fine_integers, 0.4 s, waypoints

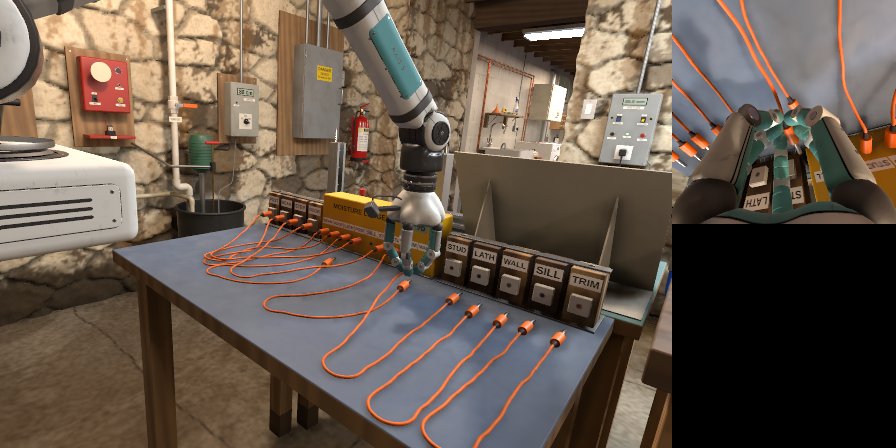R 645 -146 817, 2 0 -100, 97 26 2, 17, tips 0 -15 146, 13 -4 145, 12 14 148, -13 10 146, -8 -3 144. Base. Camera 5 -519 1074, 72 65 -24, 68 -74 6
64535,-14552,81670,19050,24819,142,1719,0,-1474,14620,1269,-399,14540,1247,1388,14760,-1308,986,14614,-837,-339,14364,0,0,0

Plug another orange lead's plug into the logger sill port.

64118,-3870,82148,19120,24454,506,205,0,-1044,14406,852,-292,14327,446,684,14259,-500,769,14306,-702,-221,14279,16,5,1
